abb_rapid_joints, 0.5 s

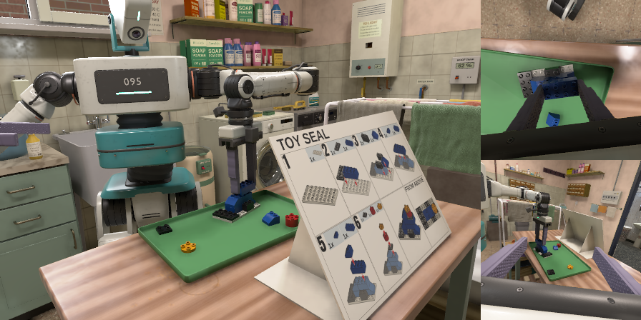R joints 17 48 4 103 -49 80 -60, 423 -192 258, 9 99 -7, 100 -9 0, 128. L joints 89 68 -90 128 -92 89 -80, 356 275 71, 1 1 -100, -64 77 0, 62. Torso joints 332. Base. Camera 1170 96 358, -95 20 -25, 22 98 -4
T_ROB_R: MoveAbsJ [17.4,47.6,3.6,103.0,-48.8,80.3,-60.2], vmax, fine, tool0;
T_ROB_R: g_MoveTo 128.0;
T_ROB_L: MoveAbsJ [89.1,68.0,-90.5,127.6,-91.7,89.4,-80.4], vmax, fine, tool0;
T_ROB_L: g_MoveTo 62.1;
Set_torso [332.1];
Set_base [0.0,0.0,0.0];

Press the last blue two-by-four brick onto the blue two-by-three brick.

T_ROB_R: MoveAbsJ [17.7,47.6,3.3,102.9,-48.9,80.2,-60.1], vmax, fine, tool0;
T_ROB_L: MoveAbsJ [87.9,68.2,-91.2,127.4,-92.8,88.4,-80.7], vmax, fine, tool0;
T_ROB_L: g_MoveTo 52.1;
Set_base [-0.1,0.0,0.0];
